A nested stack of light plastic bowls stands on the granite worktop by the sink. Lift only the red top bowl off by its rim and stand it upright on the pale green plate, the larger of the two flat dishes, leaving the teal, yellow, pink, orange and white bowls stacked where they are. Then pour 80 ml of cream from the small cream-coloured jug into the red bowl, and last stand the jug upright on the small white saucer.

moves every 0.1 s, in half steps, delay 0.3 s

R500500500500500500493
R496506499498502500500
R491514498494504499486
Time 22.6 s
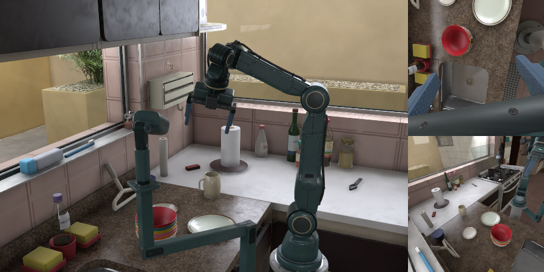C517 R501584550483595527598520492110

R485526495487508499500
R476536493481512498493
R469544491475516500500
R463552490471518499494
R459554493471520499500
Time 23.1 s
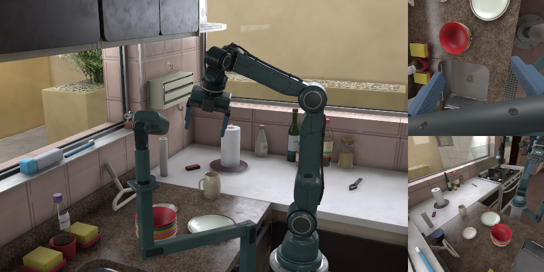C517 R498589549485597520597519485089

R458554498471524501493
R459552500472526503500
R461548501472526503493
R462548503472526503500
R461546507474526502493
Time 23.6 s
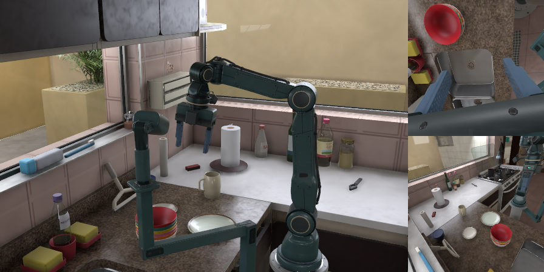C517 R489601548487599500593513465076

R462544511474526504500
R462544515476528504493
R463544519476530504500
R464542523479530505493
R465542527479532505500
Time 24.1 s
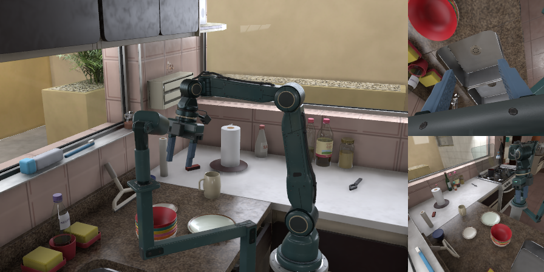C517 R479613549482596480582503442055

R468542528481532505493
R469542534481532505500
R470544538483532506493
R471546542483534506500
R475546543485534506493
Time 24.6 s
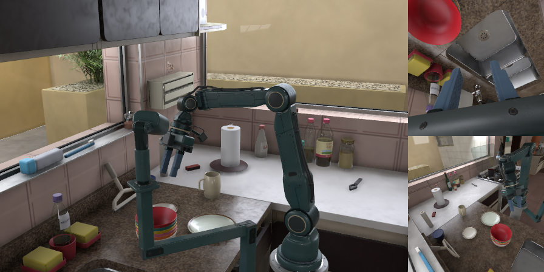C517 R470625555472590468563493423041

R478546546485534506500
R481548550487534505497
R484552555487536505500
R487556557489536505500
R489560558491536504500
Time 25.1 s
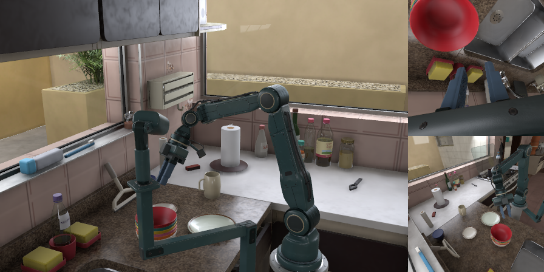C517 R463636567457584466538483409024

R493560557491534504500
R497556554493532504500
R499550548495528503500
R502538533496520501500
R501526522498512500500
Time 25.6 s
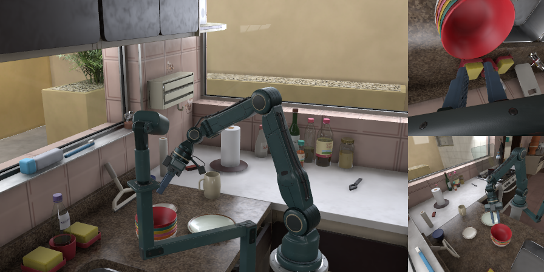C517 R461651581445579473510474404024

R500514510500506500500
hold
R500500500
hold
hold
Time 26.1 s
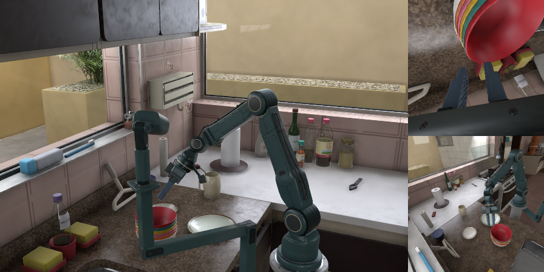C517 R461659588441578479497472404024

R498510499500502500500
R496520499
R493528498500502500500
R491532496500502500495
R491530496
R493524498500502500500
R494516499
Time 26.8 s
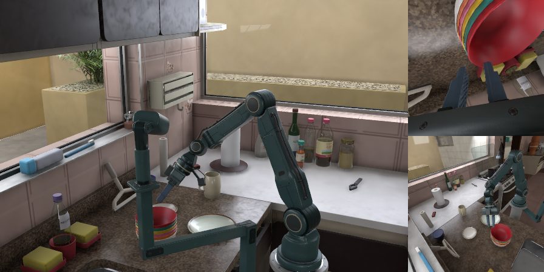C517 R460662587440578480496472404024

R496510499
hold
hold
hold
hold
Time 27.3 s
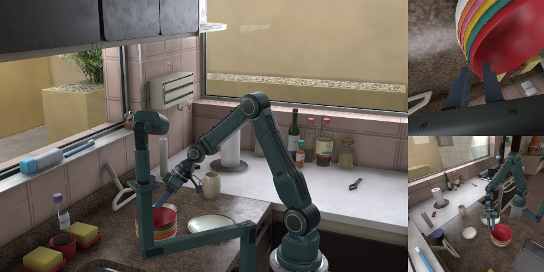C517 R458667587440578481495472404019

hold
R500500500500500500496
hold
R500500500500500500496
hold
R500500500500500500496
hold
R500500500500500500497
hold
R500500500500500500497
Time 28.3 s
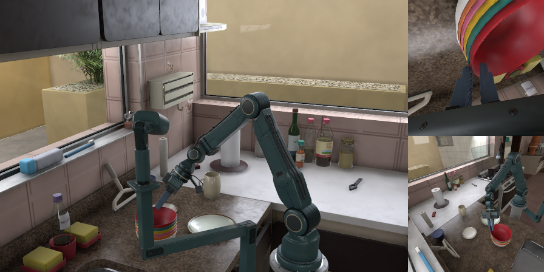C517 R458668587440578481495472404011

hold
hold
hold
R500500500500500500497
hold
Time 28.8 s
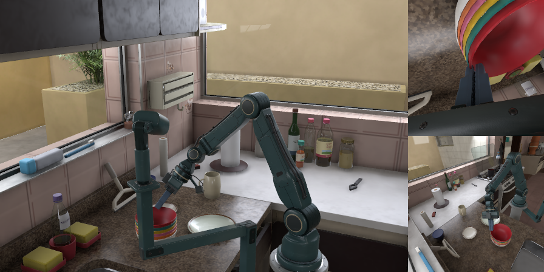C517 R458668587440578481495472404002

hold
R500498500500500500505
R500496500
R500494500
R500492500
R500492500
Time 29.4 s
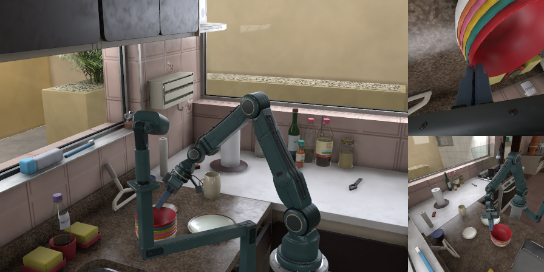C517 R458667587440578481495472404001

R500494500
hold
R500498500
hold
hold
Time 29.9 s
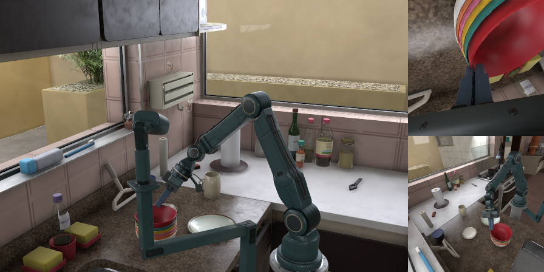C517 R458666587440578481495472404002

hold
R500500500498500500500
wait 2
R500486500
R500470500
R502448501
R510438506500502500500
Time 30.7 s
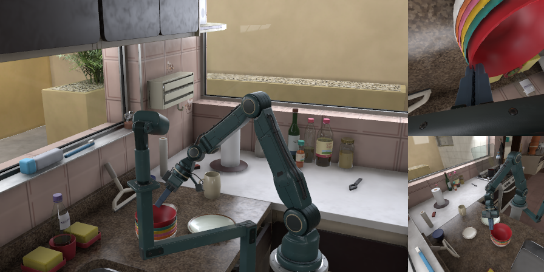C517 R458665587440577480495472404002

R535438518500506500500
R565452532500512500500
R584472542500516500500
R591490544500516500500
R593502546500516500500
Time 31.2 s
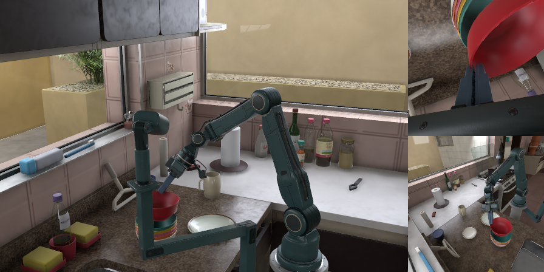C517 R463652589439578482492472404002

R593508546500518500500
R591516544500518500500
R591526544500516500500
R586538543500516498500
R580548541500518498500
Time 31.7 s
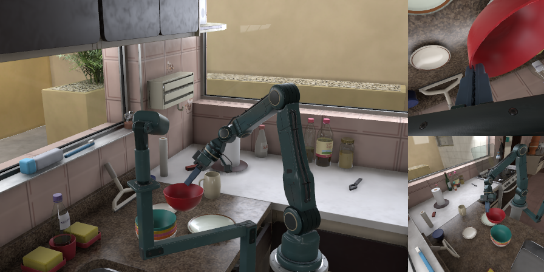C517 R486651601437577492478472407002

R568558535500516500500
R554562528500514500500
R538564520500510498500
R526560512500508498500
R516554506
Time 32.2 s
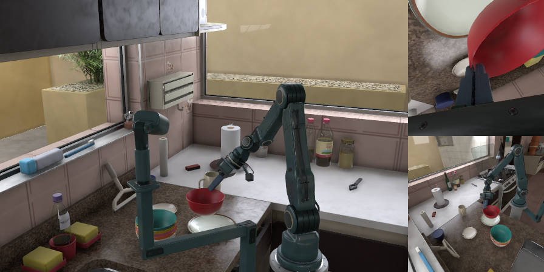C517 R506663611436577500465472411002

R511546504
R505538503
R502530501
R500518500
R500510500
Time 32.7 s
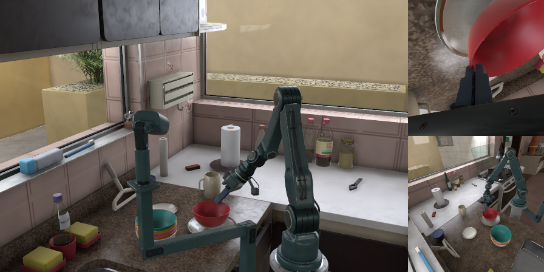C517 R511677614437578503461472412002

hold
R500502500
hold
hold
R500502500500500500520
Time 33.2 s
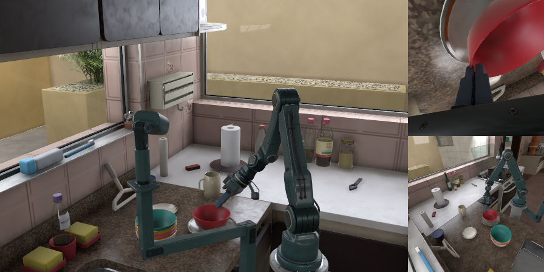C517 R511680614437577503461472412002

hold
hold
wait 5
R502486501
R503472505501498498500
R505466511510490489500
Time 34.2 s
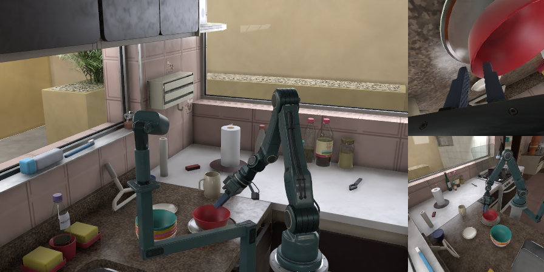C517 R511680614437577503461472412022

R504468518520478481525
R503470528530468470500
R501472537537460464540
R496474544538458460540
R495478548537456458540
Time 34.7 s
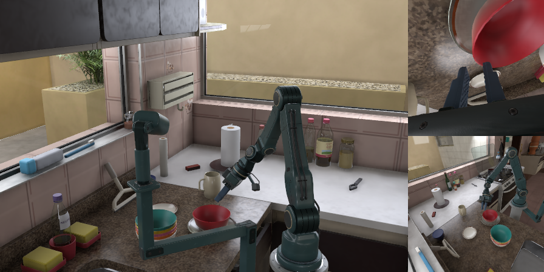C517 R512674617444583505468484407022

R494482551535456457540
R494482553535456457540
R491484556532456455521
R489486558530458454500
R490490560530458452500
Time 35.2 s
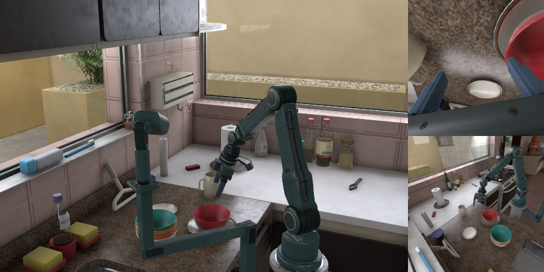C517 R511668629472594518507520402097

R489490564529458450500
R487490567527458448500
R488492569522462445500
R487496573520464444500
R485500574518466444500
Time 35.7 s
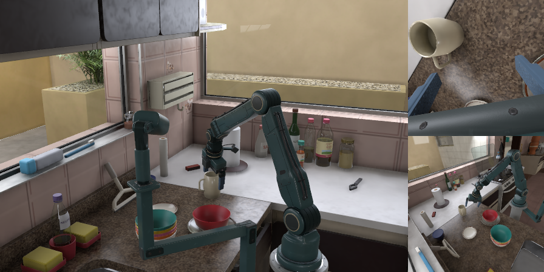C517 R508664644501593538553531421108

R489504566513472452500
R493510555509480459500
R497512538505486470500
R499512523504492481500
R502506510502496491500
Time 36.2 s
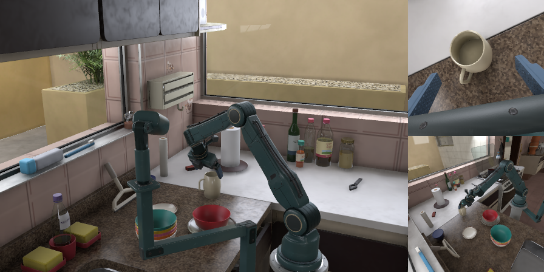C517 R505664661527579554583509445108

hold
hold
hold
R501512506500502500500
R505526511500506500500
R510542516500508500500
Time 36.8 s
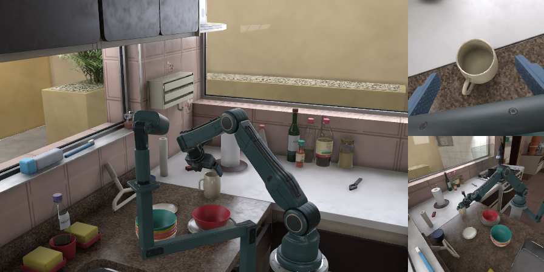C517 R505666666534574558586500450108

R512548518500510500500
R515554521
R515554521500504500494
R513548520
R510538514500500502487
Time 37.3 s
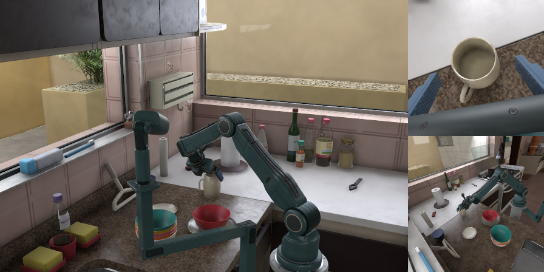C517 R506673668537575556584500445108

R507526511
R503518505
hold
hold
hold
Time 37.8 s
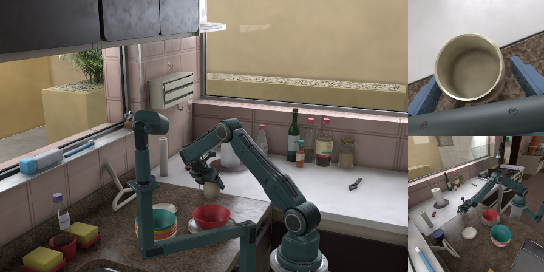C517 R509684673537575555583500444095

R500500500500500500460
R500500500500500500460
R500500500500500500460
hold
R500500500500500500460
R500500500500500498490
R500500500500500498490
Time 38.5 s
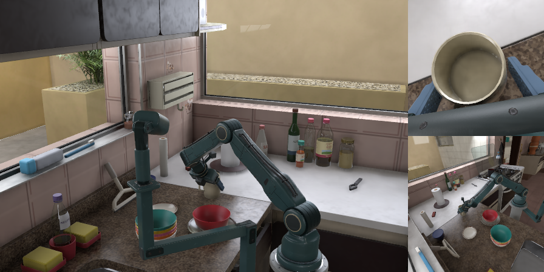C517 R510685673537575555583500444076

R500500500500500500490
hold
hold
hold
hold
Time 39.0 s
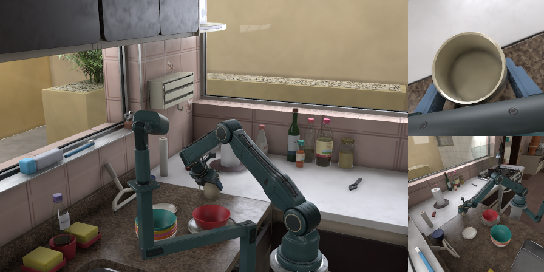C517 R509685673537575555583500444076

hold
R500492500
R500482500
R500468502
R500460500
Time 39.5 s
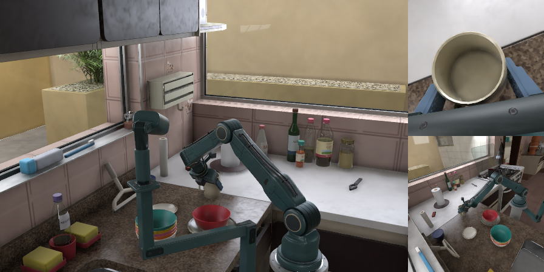C517 R510685673537575555583500444076

R500460500
R500470498
R500482500
hold
hold
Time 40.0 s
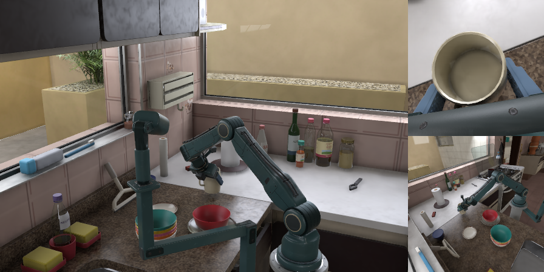C517 R510679673537575555583500444076

hold
R499490488500496500500
R498482474500492500500
R497472453500486500500
R497470435500482500500
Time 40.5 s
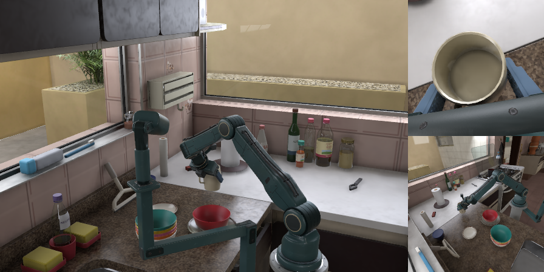C517 R510676673537575555583500444076

R498470416500478500500
R497472402498476500500
R497476392494474501500
R496480390488472503500
R496484388482472504500
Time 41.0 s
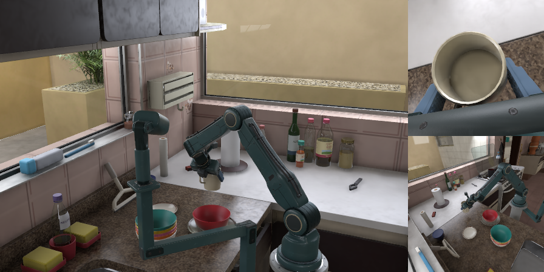C517 R509670657528575560590500457076

R495486386479474505500
R496488388475474506500
R496492390470474505500
R497494392470474503500
R497496394470476503500
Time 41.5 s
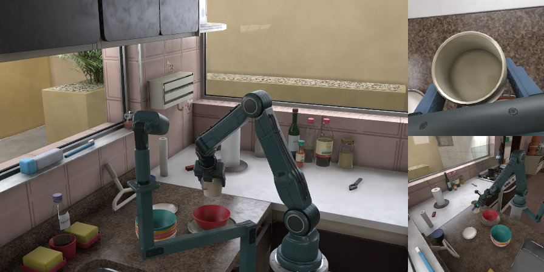C517 R508666632513582556597500478076

R498498396469476501500
R499498400469476499500
R499500412473480498500
R499502428477484497500
R500502447481488498500
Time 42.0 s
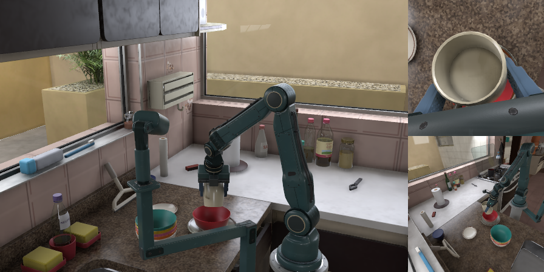C517 R508665602499594533600500502076

R498500466487492499500
R498500484494496499500
R499500494
hold
hold
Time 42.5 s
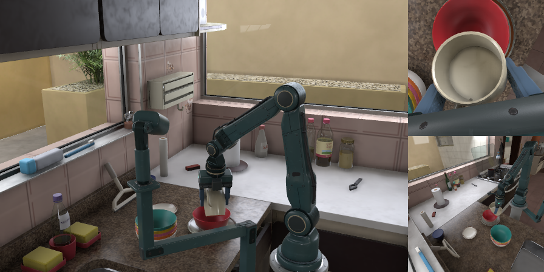C517 R508665587498598517599500513076

R500496498494500499500
R501494496485500499500
R501494494477500497500
R502496493472500496500
R501500494470500495500
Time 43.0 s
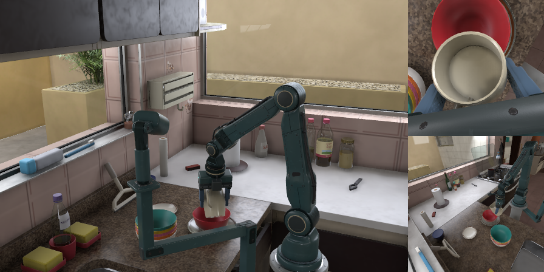C517 R508665586498599515599500514076

R501502494470500495500
R501506494468500497500
R501508496470500497500
R501510498472500496500
R501508498476500495500
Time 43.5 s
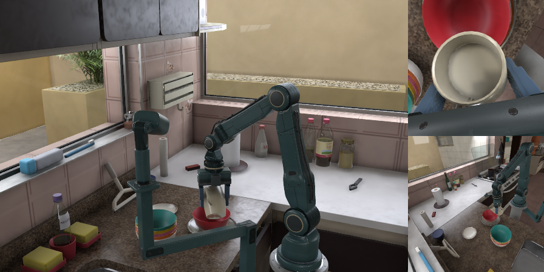C517 R508665585502599489599500514076

R501506498479500497500
R500504500483500498500
R500504500487500499500
R500502500490500500500
R500502500492500500500
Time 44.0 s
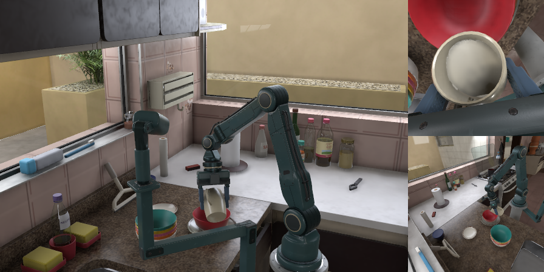C517 R509667584505594468599500514076

R500502500491500498500
R500502500491500498500
R500500500491500498500
R500500500491500498500
R500500500490500500500
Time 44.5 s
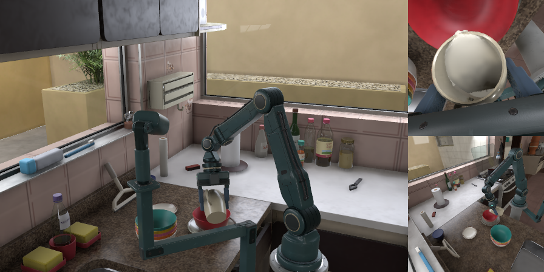C517 R509668584506591460599500514076

R500502500492500500500
R500502500492500500500
R500500500491500498500
R500498502491500498500
R500498502494500499500
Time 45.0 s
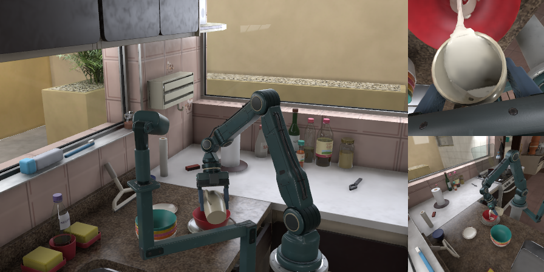C517 R509669584506588453599500514076

R500500502494500499500
R500500500494500499500
R500500500491500498500
hold
R500498500494500499500
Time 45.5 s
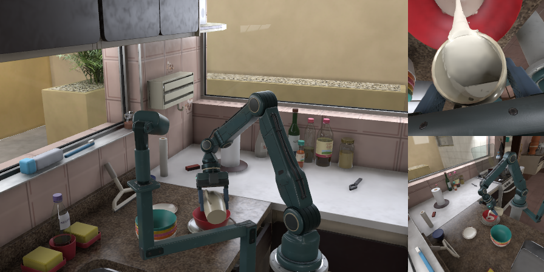C517 R509669584507585448599500514076

R500498500494500499500
R500498502494500499500
hold
hold
R500500500
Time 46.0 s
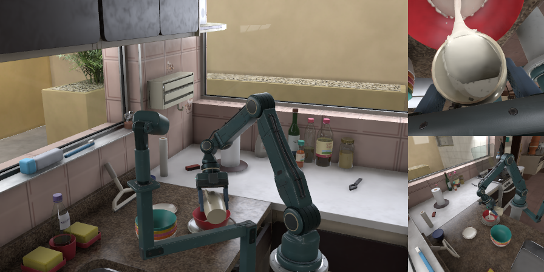C517 R509669584508582443599500514076

hold
hold
hold
hold
hold
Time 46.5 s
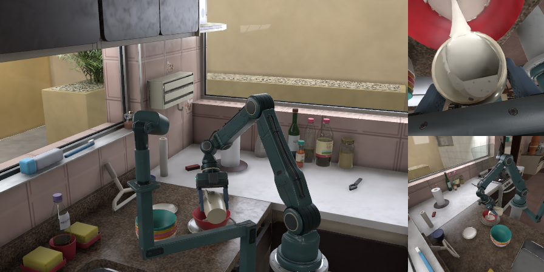C517 R509669584508581442599500514076

hold
hold
R500498498509500502500
R500498498519500504500
R500496498530500503500
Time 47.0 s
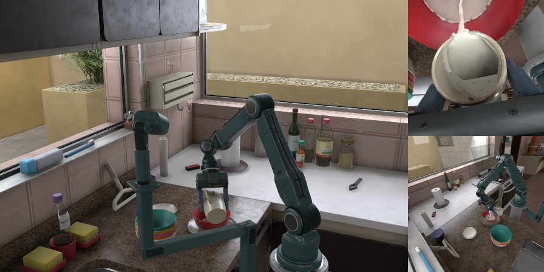C517 R509669584508581442599500514076

R500492500534500504500
R500488500534500504500
R500486502534500504500
R499486504534500504500
R499484504534500504500
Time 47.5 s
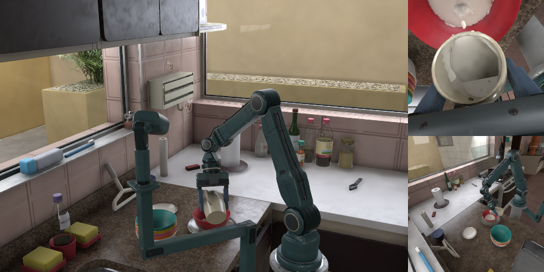C517 R509668584505592460599500514076

R499486504534500504500
R499488506534500504500
R499492506534500504500
R500496508534500504500
R500500508530500505500
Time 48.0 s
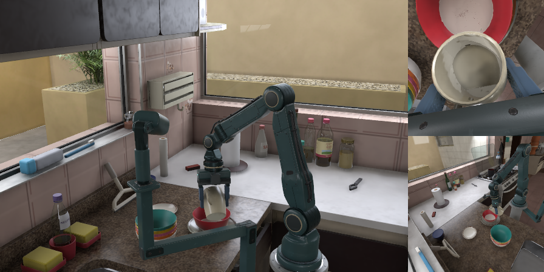C517 R508665585501599490599500514076

R499502506526500504500
R499502504
hold
R500498500500500500500
R500498500
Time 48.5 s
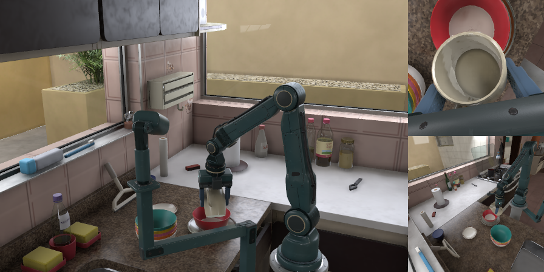C517 R508665586498599514599500514076

hold
R495498505502498500500
R486498511506498501500
R476496522515496503500
R465494535521492503500
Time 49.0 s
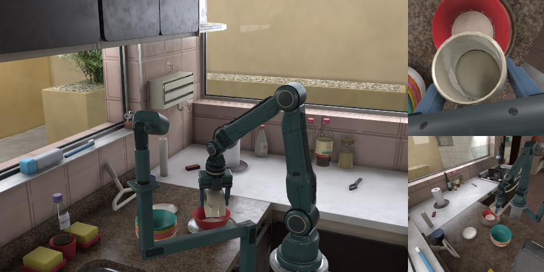C517 R508665587497599517599500514076

R454494548526490504500
R444498557530488505500
R435500565535486508500
R430500568535484510500
R425502571533484511500
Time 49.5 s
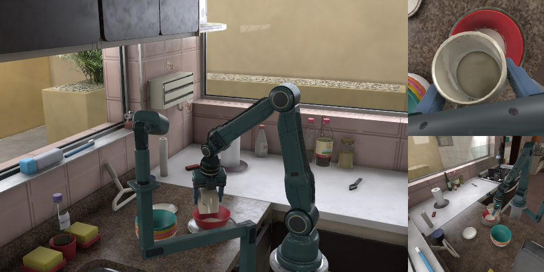C517 R501665594494595530598500519076

R422508576533482511500
R418512577529482510500
R416518578521482509500
R417524575512482507500
R421534572507482502500
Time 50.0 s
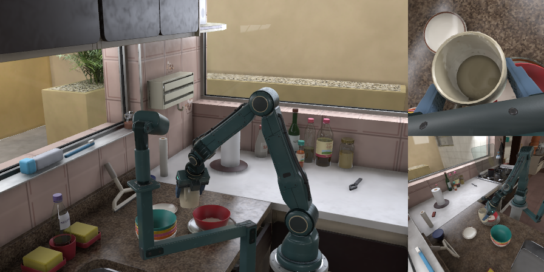C517 R481666613480580556594500534076

R432536561502484501500
R444538548500488502500
R463534534
R478526520500498500500
R490516509
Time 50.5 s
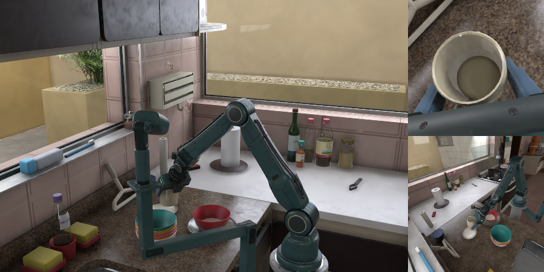C517 R463673630469575559588500547076

R497506503
hold
hold
hold
R500504500
